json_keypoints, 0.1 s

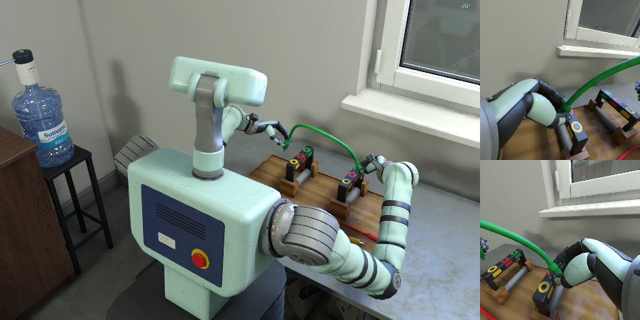R 590 -134 186, 1 79 -61, 100 1 3, 13, tips 11 27 104, 18 51 105, 3 52 105. L 592 132 185, 1 -79 -61, -100 -1 0, 13, tips 11 -27 104, 17 -52 105, 3 -53 105. Base. Camera -595 -571 1092, 65 49 -58, 58 -81 -3
{"right": {"points": [588.3, -229.2, 259.2, 573.6, -134.3, 185.5, 606.2, -134.1, 186.4], "thumb": [11.3, 26.5, 104.0], "index": [18.4, 51.2, 105.0], "middle": [3.4, 52.3, 105.1]}, "left": {"points": [590.8, 226.9, 258.6, 576.0, 131.9, 185.1, 608.5, 132.3, 185.2], "thumb": [11.2, -27.1, 103.8], "index": [17.5, -51.8, 105.1], "middle": [3.1, -52.6, 105.1]}, "base": [0.0, 0.0, 0.000]}

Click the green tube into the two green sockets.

{"right": {"points": [625.7, -223.9, 239.6, 617.3, -118.6, 181.7, 637.3, -118.8, 182.0], "thumb": [13.4, 39.4, 100.2], "index": [17.7, 43.7, 102.3], "middle": [3.5, 48.9, 103.7]}, "left": {"points": [628.9, 219.4, 239.5, 619.8, 114.3, 181.5, 639.8, 114.4, 181.6], "thumb": [13.0, -37.9, 100.5], "index": [17.3, -44.4, 102.6], "middle": [3.4, -49.2, 103.8]}}
